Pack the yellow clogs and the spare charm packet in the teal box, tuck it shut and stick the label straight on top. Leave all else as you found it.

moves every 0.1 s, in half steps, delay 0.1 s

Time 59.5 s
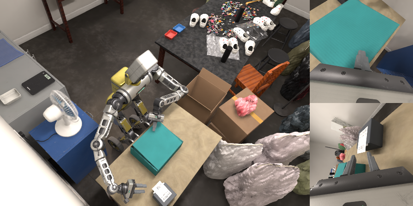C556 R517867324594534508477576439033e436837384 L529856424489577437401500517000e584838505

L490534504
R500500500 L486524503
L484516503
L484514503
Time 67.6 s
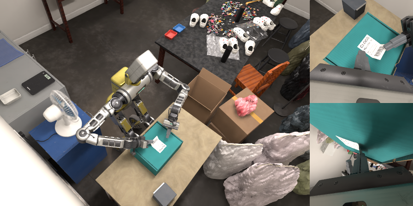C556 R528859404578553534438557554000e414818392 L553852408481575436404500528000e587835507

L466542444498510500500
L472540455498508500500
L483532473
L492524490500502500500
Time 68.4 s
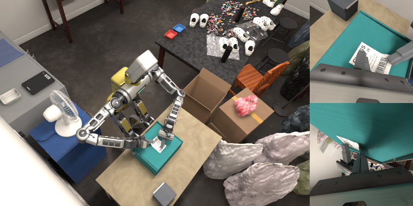C556 R528859404578553534438557554000e414817392 L545864395476574437407500536000e578840497

R500500500500500500514
hold
hold
hold
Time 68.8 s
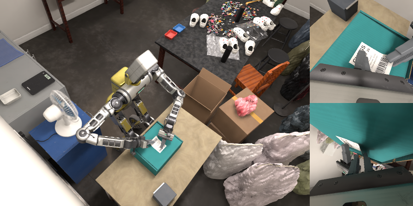C556 R528860404578553533438557554014e414818392 L544864395476574437407500536000e578840497

R494496496
R484490489
R473482483
R463474478500498498503
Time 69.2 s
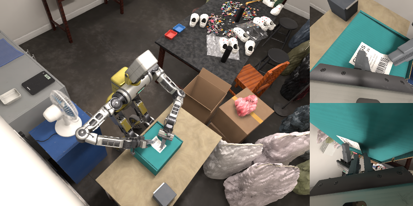C556 R526858404578553534438557553014e413816393 L544864395476574437407500536000e578840497

R455472468496494498514e463484528
R450474456494492498500e471492527
R446474446492488496518e473494525 L498506502
R443474435488486493500e481496519 L494498506
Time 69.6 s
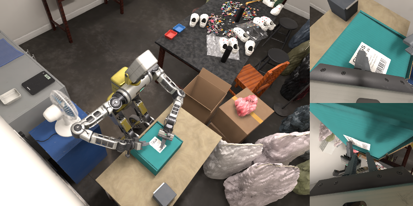C556 R516852397577553535437559550028e406813399 L544864395476574437407500536000e578840497

R441472429486484491519e489500512 L483494513
R441472427484484491500e494504506 L475490519
R441472429484484493517 L475496523
R441474431486484493500 L477506523
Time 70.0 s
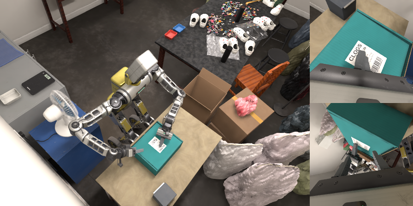C556 R503846382576552538436568536065e402813402 L541863398476574437407500536000e579839498

R451480440488486493508 L481512515
R466486456490490496500 L490514508
R481492475494494498500 L498512504
R492496490 L500510502
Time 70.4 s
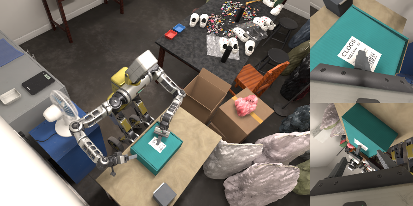C556 R492841369575552541436573523090e404813401 L537865401476574437407500535000e579841499

hold
hold
L498506504
L494498508
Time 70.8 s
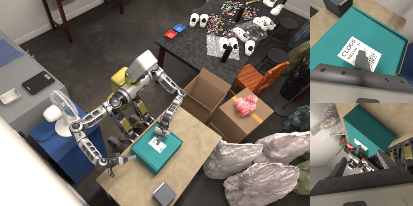C556 R491840368574553541436574521090e404814401 L537864401476573436406500535000e579841500

L483492515
L475490521
L473498523
L477508521
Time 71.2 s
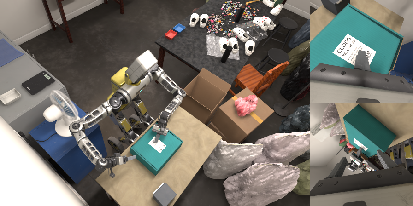C556 R491841368574553541436574521090e404814401 L533863405476574437407500536000e580841500

L483512515
L490514508
L496512502
hold
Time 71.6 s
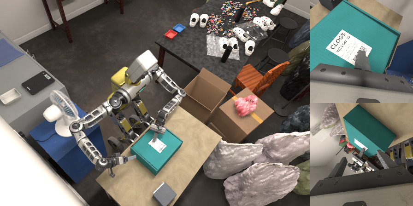C556 R491840368574553541436574521090e404814401 L530865407476574437406500535000e580843501

R500502500
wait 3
L500496502
L504478506502500500513
L517452513500498500500
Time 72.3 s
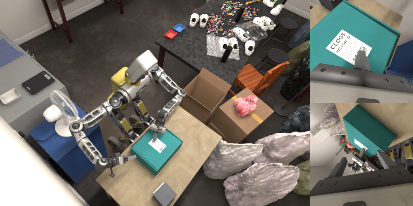C556 R491841368574553541436574521090e404814401 L530865408476574437407500536000e580843501

L533438523502496500537
L549434532502494500500
L558434537502490500526
L564434541504490498500
